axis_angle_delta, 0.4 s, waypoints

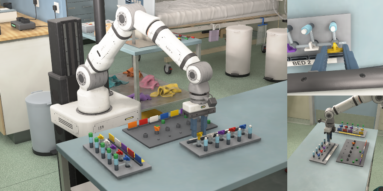R 676 45 927, 1 -1 -100, -19 -98 0, 29. Base. Camera 1713 -1031 1604, -74 59 -34, 63 77 -3

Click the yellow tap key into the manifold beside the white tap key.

position: 0.0 0.0 -0.8; rotation: -0.02 0.03 -1.00 0.4; gripper: 0.0
base: 0.0 0.0 0.0
